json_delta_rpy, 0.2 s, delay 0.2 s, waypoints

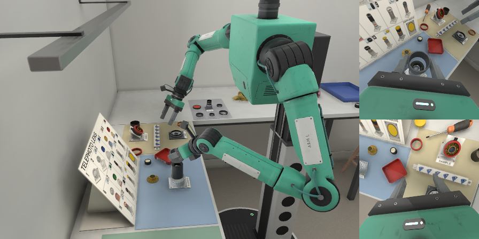R 432 -233 144, 46 21 -86, 43 -90 0, 73. L 408 103 155, 50 -61 -61, -77 -63 0, 58. Base. Camera 482 1045 776, -8 -89 -44, -100 10 -1

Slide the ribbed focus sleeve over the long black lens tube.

{"right": {"position": {"x": -0.1, "y": -0.5, "z": -0.3}, "rotation": {"roll": 0.0, "pitch": 0.3, "yaw": 0.2}}, "left": {"position": {"x": -0.6, "y": 0.8, "z": -11.7}, "grip": 0.43}, "base": {"forward": -0.2, "left": 0.2, "turn_left": 0.0}}
